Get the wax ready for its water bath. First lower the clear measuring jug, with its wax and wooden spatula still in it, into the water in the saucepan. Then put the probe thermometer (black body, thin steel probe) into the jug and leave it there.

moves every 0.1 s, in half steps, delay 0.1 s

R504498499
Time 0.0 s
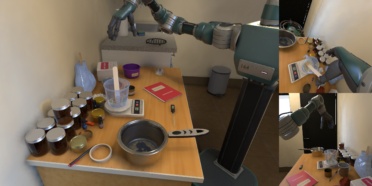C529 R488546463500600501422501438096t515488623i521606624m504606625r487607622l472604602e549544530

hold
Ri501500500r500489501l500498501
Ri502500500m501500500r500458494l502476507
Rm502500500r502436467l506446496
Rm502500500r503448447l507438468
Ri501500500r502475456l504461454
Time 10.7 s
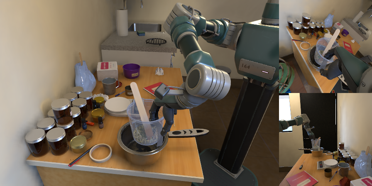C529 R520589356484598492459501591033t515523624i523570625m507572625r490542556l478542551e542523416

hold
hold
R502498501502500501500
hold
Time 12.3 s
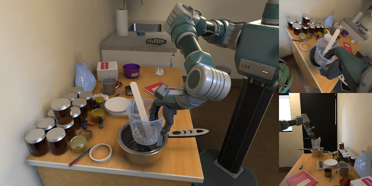C529 R520589357484598493459500591033t515523624i523570625m507572625r490542556l478542551e542523416

hold
hold
hold
hold
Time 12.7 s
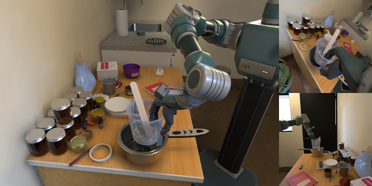C529 R520589357484598493459500591033t515523624i523570625m507572625r490542556l478542551e542523416

hold
Rt503522494i500490497m498487496r500501499
hold
hold
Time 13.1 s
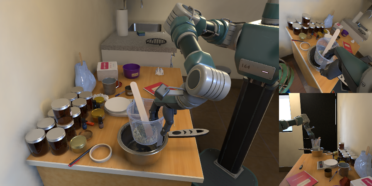C529 R520589357484598493459500591033t516523624i524570625m506572625r490543556l478542551e542523416

R498522501500502500500
R492546502
R493568504t500523494i499490498m500489497
R499570502501502502500
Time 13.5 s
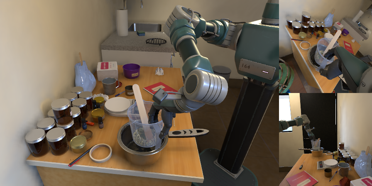C529 R518595357484599493460500592033t517523624i524571625m505571625r490543556l478542551e541528415

R502566501
R504558501
R504544501t501522494m500487495
R502534501
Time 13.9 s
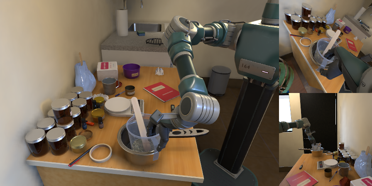C529 R518609357484598493461500592033t516523624i524571625m506572626r490543556l478542551e541535413

R502528499
R504526499
R504516499
hold
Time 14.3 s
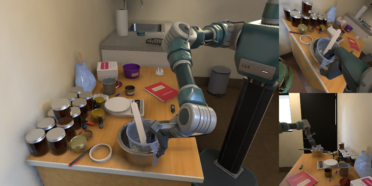C529 R518615357484598494461499592033t516523624i524571625m506572625r490543556l478542551e541538412

hold
hold
hold
hold
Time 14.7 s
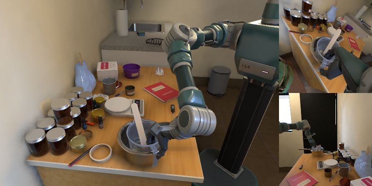C529 R518615357483598494461499592033t516523624i524571625m506572625r490543556l478542551e541538412

hold
hold
hold
hold
